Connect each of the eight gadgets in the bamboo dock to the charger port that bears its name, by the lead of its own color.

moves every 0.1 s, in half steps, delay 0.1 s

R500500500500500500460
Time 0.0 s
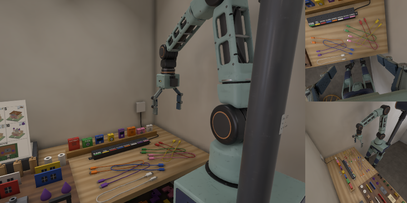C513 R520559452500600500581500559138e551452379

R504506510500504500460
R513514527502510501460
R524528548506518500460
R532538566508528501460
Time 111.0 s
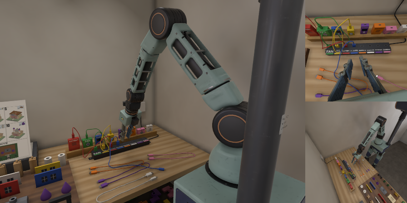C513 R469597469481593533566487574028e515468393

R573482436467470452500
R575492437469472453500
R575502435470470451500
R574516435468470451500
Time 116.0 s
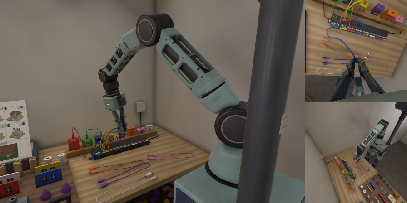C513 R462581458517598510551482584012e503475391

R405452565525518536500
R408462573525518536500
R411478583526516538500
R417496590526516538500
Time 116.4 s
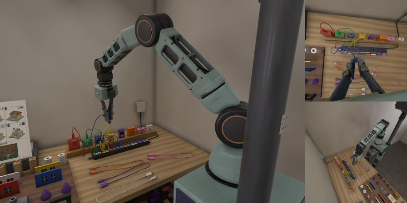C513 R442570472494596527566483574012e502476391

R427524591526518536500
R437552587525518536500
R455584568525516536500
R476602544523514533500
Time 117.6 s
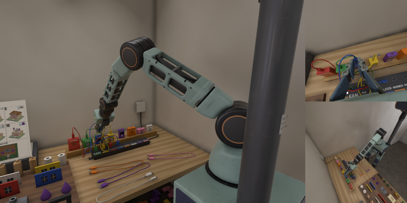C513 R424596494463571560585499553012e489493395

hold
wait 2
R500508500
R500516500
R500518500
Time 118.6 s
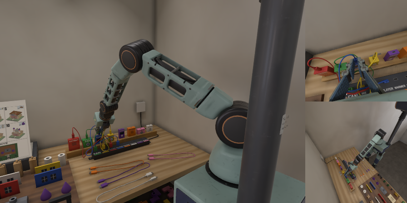C513 R424600494462570561585499553012e488495396

R504538495
R504536495
hold
hold
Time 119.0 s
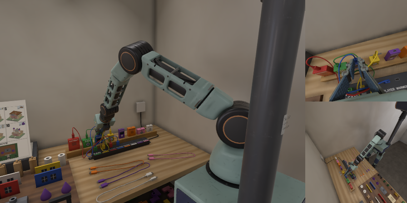C513 R424601494461568562585499553012e488496396

R501516498
R499502502493502495516
R499500502
R499500502498500499500
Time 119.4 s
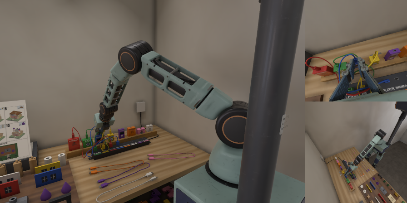C513 R423601494463570561585499553015e488496396

hold
R500498500
hold
hold
R507486488
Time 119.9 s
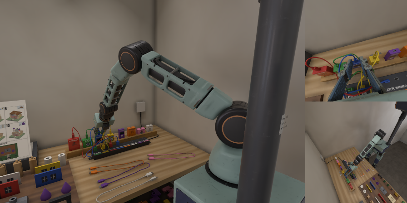C513 R423601494463571560585499553028e488496396

R517468474497502501500
R533454461487516506500
R548448457476532512500
R566452460467544517500
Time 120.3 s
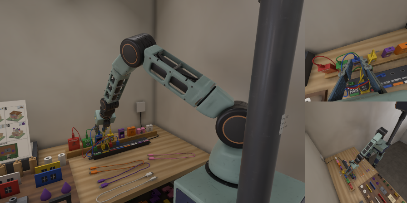C513 R427595489464572559587503549028e491489392

R584462467460552519500
R593476477458554520500
R598484481455554521500
R605492486455556521500
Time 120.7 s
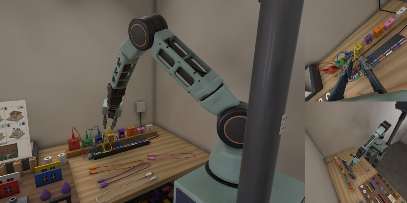C513 R446586481474584548596527506028e502474387

R603498490458554520500
R605504490458556520500e544478524
R605508490457556522500e545484529
R606514488457554522500e544490535
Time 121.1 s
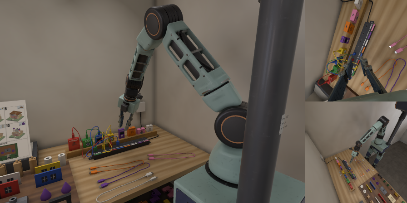C513 R466586479476591532586535464028e510470391

R605518490457552522500
R603522490458554520500
R605528490458554520500
R601536489458552520500
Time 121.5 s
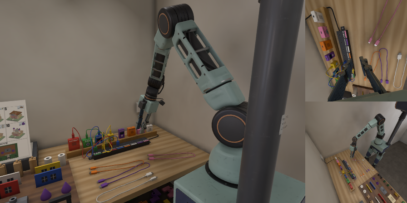C513 R488589476470594514557529423028e520468399

R594542490458552520500
R578546493463546517500
R556546494473536515500
R530538495484522509500
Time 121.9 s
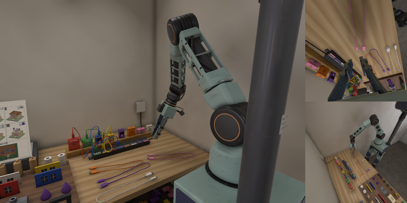C513 R510599474457590498516506402028e529475415

R512528496490512503500
R503516499
R500510500498502499500
hold
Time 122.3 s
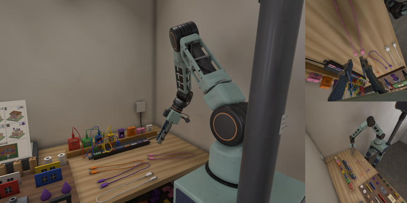C513 R512604473454589496508500400028e530477418

hold
hold
R489514500501500509496
R478530502499500519500
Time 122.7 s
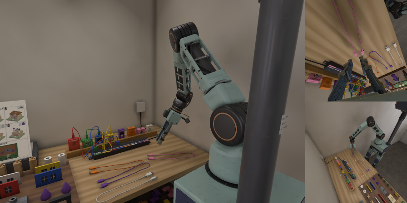C513 R512605474453588496507500400028e530478419

R475544503497500525500
R473548504497500529500
R478550502499500530500
R485548500500500526500e526558549
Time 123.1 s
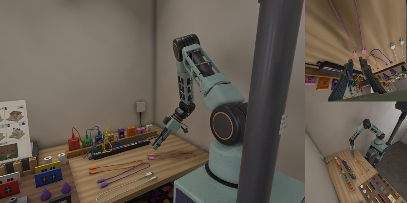C513 R506614474437578494508499400024e534486428

R489542500500500515500
R490536498500500506500
R494526500
R497516501500500500476
